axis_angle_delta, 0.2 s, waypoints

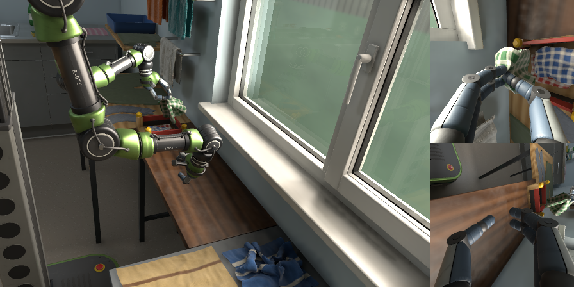R 451 -71 120, -12 78 -61, 14 62 77, 24, tips 0 -21 145, 12 20 146, -12 20 146. L 542 387 223, 71 -15 -68, -67 14 -73, 0, tips 0 9 144, 12 0 145, -12 0 145. Base. Camera 63 -1060 822, 41 78 -48, 91 -41 10

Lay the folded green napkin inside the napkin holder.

right position: 0.0 0.0 -0.1; rotation: -0.84 -0.48 0.27 0.7; gripper: 2.5; thumb: 0.0 0.0 0.0; index: 0.0 0.0 0.0; middle: 0.0 0.1 0.0
left position: 1.0 2.6 -3.4; rotation: 0.12 0.67 0.73 5.7; thumb: 0.0 -2.8 -1.7; index: 0.0 2.1 -1.3; middle: 0.0 2.1 -1.2
base: 0.0 0.0 0.0
